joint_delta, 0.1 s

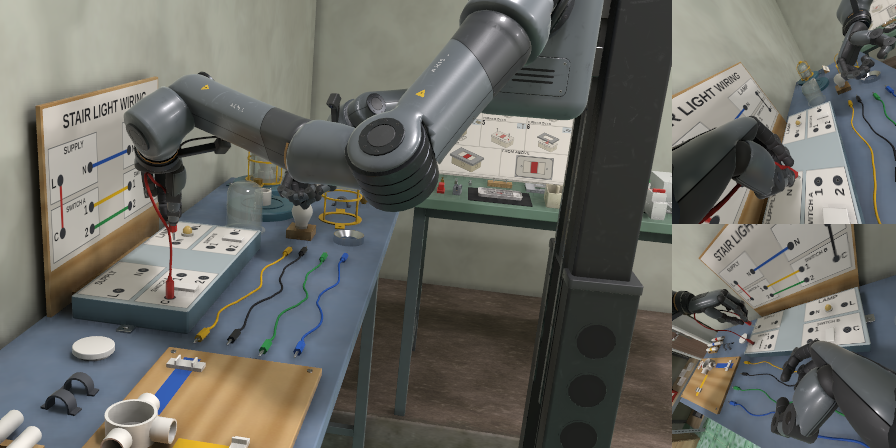R joints -11 53 -30 129 67 -40 60, 377 -75 1003, -29 87 -39, 88 9 -46, 11, tips 17 27 108, 26 65 109, 6 44 75, -13 40 66. L joints 26 40 -30 97 78 -60 -36, 573 115 1008, -1 -19 -98, -40 90 -17, 1, tips 17 -37 123, 24 -56 125, 6 -54 124, -14 -43 56. Torso joints 832. Base. Camera 194 1232 1366, 10 -95 -30, -99 -12 6

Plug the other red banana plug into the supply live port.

R500500500500501500500499t500500500i500500500m500500500r500500499 L552500490424482487481499t502485495i499510496m500504498r500500500 B500500500
